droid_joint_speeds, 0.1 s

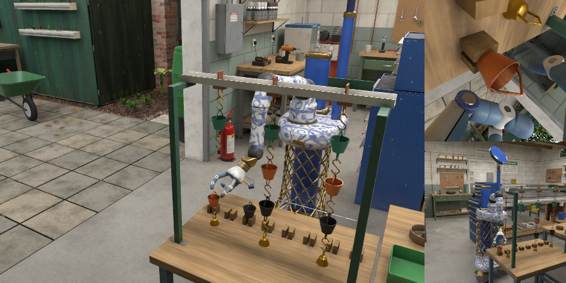R joints 16 70 1 104 18 -43 -4, 609 -197 90, 65 -38 -66, 57 -32 75, 68, tips 0 28 102, 43 24 147, -42 24 147. Torso joints 571. Base. Camera 1873 475 910, -81 -46 -37, -49 87 0

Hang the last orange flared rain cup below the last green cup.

[0.02, 0.26, -0.02, -0.37, -0.01, 0.12, -0.02, 0.52, 0.000, 0.000, 0.000, 0.000, 0.000, 0.000, 0.000, 0.000, 0.000, 0.000, 0.000, 0.000, 0.00]
